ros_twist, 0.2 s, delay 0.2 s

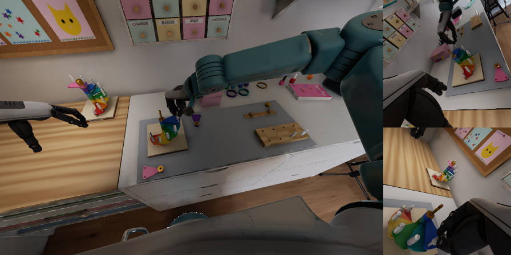R 481 -36 186, 8 2 -100, 76 64 7, 0, tips 15 38 124, 24 54 125, 6 52 125. L 416 304 231, 0 0 -100, -58 82 0, 96, tips 15 12 123, 21 -106 124, 4 -106 125. Base. Head -12 52. Camera 131 -16 537, 60 -13 -79, -21 -98 0

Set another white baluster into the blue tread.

right_twist: {linear: {x: 0.003, y: 0.000, z: -0.020}, angular: {x: 0.01, y: 0.04, z: 0.00}}
right_gripper: {position: 0.000}
right_thumb: {thumb_x: 0.000, thumb_y: 0.000, thumb_z: 0.000}
right_index: {index_x: 0.000, index_y: 0.000, index_z: 0.000}
right_middle: {middle_x: 0.000, middle_y: 0.000, middle_z: 0.000}
left_twist: {linear: {x: 0.000, y: 0.000, z: 0.000}, angular: {x: 0.00, y: 0.00, z: 0.00}}
left_gripper: {position: 0.096}
left_thumb: {thumb_x: 0.000, thumb_y: 0.000, thumb_z: 0.000}
left_index: {index_x: 0.000, index_y: 0.000, index_z: 0.000}
left_middle: {middle_x: 0.000, middle_y: 0.000, middle_z: 0.000}
cmd_vel: {linear: {x: 0.000, y: 0.000}, angular: {z: 0.00}}
head: {pan: 0.00, tilt: 0.00}
